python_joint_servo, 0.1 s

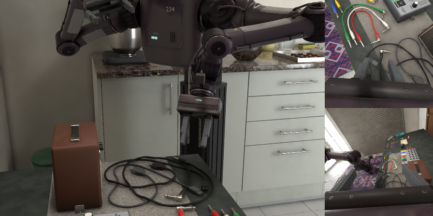R joints 48 49 -14 144 -62 4 -63, 367 2 451, 31 91 -27, 89 -38 -25, 110. L joints 29 90 -43 137 -63 -42 -28, 411 350 138, 53 21 -82, 40 -92 2, 44. Torso joints 702. Camera 1161 915 505, -71 -64 -28, -67 74 0
right.servo_j([0.830, 0.855, -0.237, 2.509, -1.077, 0.066, -1.100])
right.gripper.move(0.110)
left.servo_j([0.502, 1.565, -0.758, 2.386, -1.100, -0.741, -0.495])
left.gripper.move(0.044)
torso.move(0.702)

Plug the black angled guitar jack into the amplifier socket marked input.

right.servo_j([0.829, 0.854, -0.237, 2.509, -1.077, 0.065, -1.100])
left.servo_j([0.432, 1.442, -0.820, 2.302, -1.006, -0.886, -0.605])
left.gripper.move(0.036)
